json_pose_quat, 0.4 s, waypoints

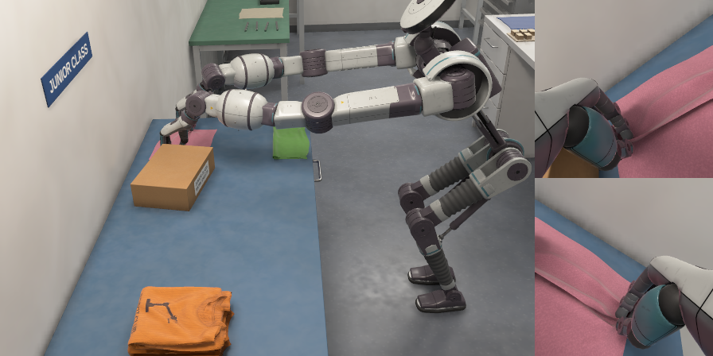R 1097 -129 820, 1 0 -100, 100 -7 1, 0, tips 22 52 151, 29 69 153, 6 68 153. L 1117 98 820, 1 0 -100, -100 8 -1, 0, tips 23 -51 151, 31 -68 154, 6 -64 152. Base. Camera 682 2127 1892, 4 -86 -51, -100 -2 -4
{"right": {"position": [1.097, -0.129, 0.820], "rotation": [0.002, 0.732, 0.682, 0.005], "gripper": 0.000, "thumb": [0.022, 0.052, 0.151], "index": [0.029, 0.069, 0.153], "middle": [0.006, 0.068, 0.153]}, "left": {"position": [1.117, 0.098, 0.820], "rotation": [0.004, -0.680, 0.733, -0.002], "gripper": 0.000, "thumb": [0.023, -0.051, 0.151], "index": [0.031, -0.068, 0.154], "middle": [0.006, -0.064, 0.152]}, "base": [0.000, 0.000, 0.000]}

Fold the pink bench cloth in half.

{"right": {"position": [1.095, -0.130, 0.834], "rotation": [0.005, 0.732, 0.682, 0.009], "thumb": [0.024, 0.070, 0.144], "index": [0.029, 0.054, 0.148], "middle": [0.006, 0.063, 0.150]}, "left": {"position": [1.115, 0.098, 0.835], "rotation": [0.007, -0.680, 0.733, -0.004], "thumb": [0.024, -0.070, 0.144], "index": [0.029, -0.053, 0.148], "middle": [0.006, -0.061, 0.151]}}
